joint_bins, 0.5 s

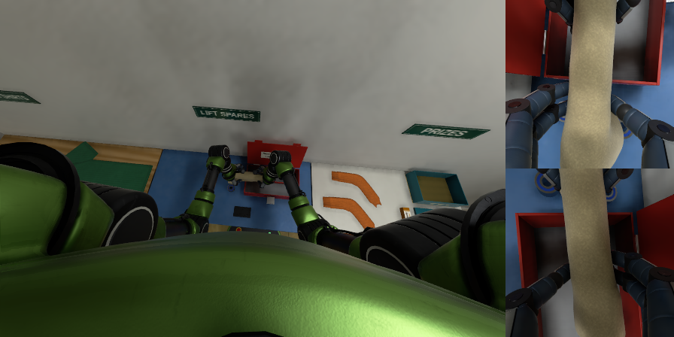R joints -21 0 85 26 -104 13, 417 -1 117, 23 37 -90, 97 0 24, 37, tips 0 -26 145, 12 29 147, -12 27 147. L joints -5 -3 89 20 -111 -3, 416 109 118, 22 -38 -90, -97 1 -25, 36, tips 0 26 145, 12 -29 147, -12 -25 146. Torso joints 833. Base. Camera 91 6 1014, 39 4 -92, 10 -100 0

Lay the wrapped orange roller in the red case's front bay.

128 128 128 128 128 128 46 128 128 128 128 128 128 128 128 128 128 128 128 128 128 128 43 128 128 128 128 128 128 128 128 128 128 127 109 128
